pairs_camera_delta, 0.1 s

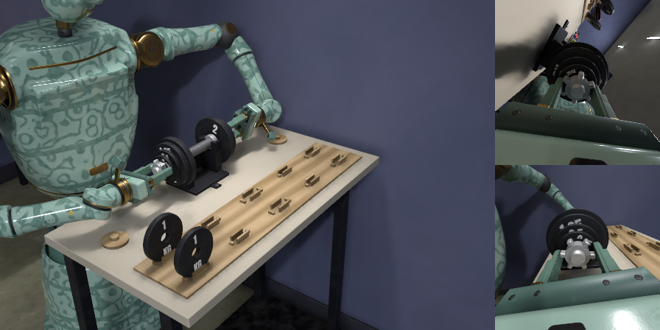R -238 13 1501, 61 -39 68, 78 15 -61, 60. L -59 -100 1704, -61 40 -69, 29 -69 -66, 52. Base. Camera 809, -2 -88 -48

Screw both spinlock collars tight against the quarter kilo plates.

R: position x=+0 y=+0 z=+0 rotation rx=+17.1 ry=-11.0 rz=+19.7 grip=-10 | L: position x=-1 y=+0 z=+0 rotation rx=-17.1 ry=+11.4 rz=-19.4 grip=-40 | base forward=+0 left=+0 turn_left=+0.0
